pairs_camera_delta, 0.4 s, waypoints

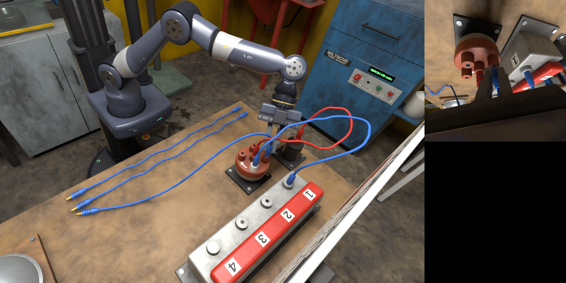R 166 18 707, -23 94 23, 95 27 -15, 14. Base. Camera 661, 7 -66 -74

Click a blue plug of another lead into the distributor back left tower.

position x=-1 y=+7 z=+9 rotation rx=+0.4 ry=+0.0 rz=+0.1 grip=-14 | base forward=+0 left=+0 turn_left=+0.0
